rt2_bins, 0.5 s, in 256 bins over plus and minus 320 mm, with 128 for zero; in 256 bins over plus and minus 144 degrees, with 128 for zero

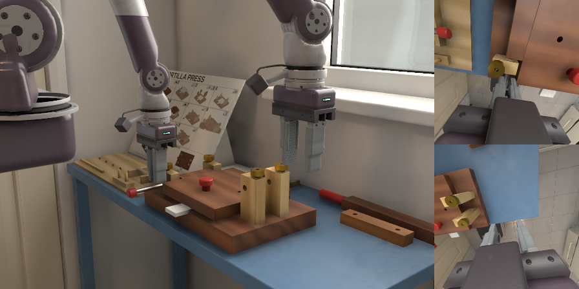R 448 -333 191, 0 1 -100, 0 -100 -1, 42. L 391 50 79, 0 0 -100, 0 -100 0, 12. Base. Camera -123 -876 409, 58 78 -24, 80 -59 -1

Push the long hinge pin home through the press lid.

0 128 128 128 128 128 128 140 94 128 127 128 128 128 231 128 128 128
